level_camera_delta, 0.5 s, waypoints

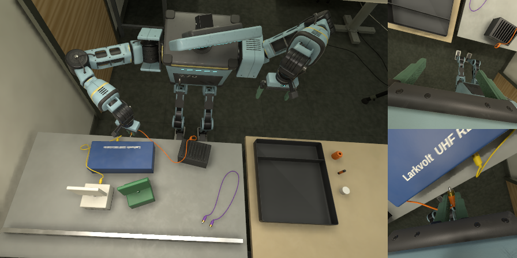R -270 1143 524, 1 100 0, -94 1 34, 13. L 370 801 548, 0 100 0, -100 0 4, 110. Base. Camera 1234, 5 90 43, 100 -5 0

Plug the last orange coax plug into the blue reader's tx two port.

R444511501499459501487 L500500500 B500500500
